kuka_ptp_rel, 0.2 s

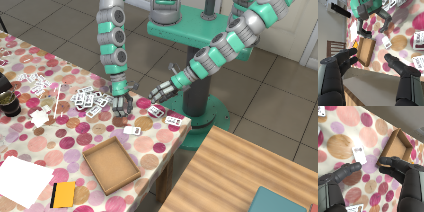R joints -20 13 22 22 -9 8 -18, 750 -82 855, 43 39 -81, 87 5 48, 36, tips 0 -29 131, 12 24 131, -12 24 131. L joints -17 8 30 27 -11 4 -41, 699 36 956, 52 -59 -61, -66 17 -73, 62, tips 0 40 145, 12 -39 146, -12 -39 146. Camera 1455 380 1879, -60 -27 -76, -41 91 0

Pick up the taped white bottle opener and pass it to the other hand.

R: PTP_REL {A1 -0.22, A2 1.19, A3 -3.53, A4 -1.53, A5 0.86, A6 2.55, A7 3.46}
R: GRIP(49.7)
R: SET_index({index_x 0.0, index_y 1.8, index_z -0.1})
R: SET_middle({middle_x 0.0, middle_y 1.8, middle_z -0.1})
L: PTP_REL {A1 2.14, A2 -0.35, A3 0.23, A4 0.03, A5 -0.71, A6 0.71, A7 -0.54}
